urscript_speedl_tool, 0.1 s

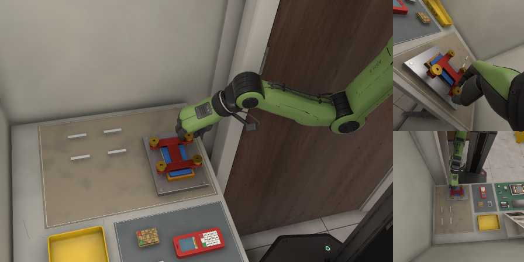R 71 827 719, -13 95 30, -94 -2 -33, 11, tips 15 29 125, 15 65 126, 6 43 74, -10 40 66. Base. Camera 1706, 8 74 66, 99 -11 0

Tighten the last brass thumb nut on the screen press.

speedl(in_tool([0.002, -0.008, 0.009, 0.01, 0.10, 0.07]), a=5)
rq_move(255)
set_thumb([0.003, 0.014, -0.019])
set_index([0.010, -0.070, -0.018])
set_middle([0.000, 0.000, 0.000])
set_ring([0.000, 0.000, 0.000])
set_base([0.000, 0.000, 0.00])
